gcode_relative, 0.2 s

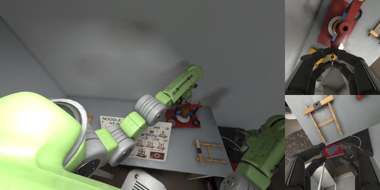R 512 -361 189, 0 0 -100, 100 -2 0, 31, tips 18 -24 147, 18 23 147, -18 23 147, -18 -23 146. L 611 18 238, 0 0 -100, -62 -78 0, 0, tips 18 7 146, 18 -7 146, -18 -7 146, -18 7 146. Base. Head 28 50. Camera 103 34 847, 56 30 -77, 47 -88 0

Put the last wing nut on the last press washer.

T1 G91 G1 X0.0 Y0.0 Z0.0 A0.0 B0.0 C0.0 S30.8
T2 G91 G1 X-0.2 Y0.2 Z-4.9 A0.0 B0.0 C0.0 S0.6
T2 M100 (index) 0.0 0.3 -1.1
T2 M100 (ring) 0.0 1.4 1.4
